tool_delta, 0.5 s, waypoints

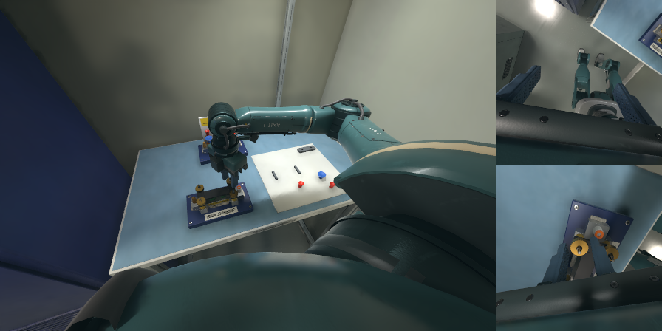R -57 401 332, 0 100 0, 72 0 -70, 33. L -332 141 20, 0 100 0, 82 0 57, 110. Base. Head -34 46. Camera 478, 0 71 70, 100 0 0

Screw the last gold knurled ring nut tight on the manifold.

R500500500500500365500 L500500500 E501500
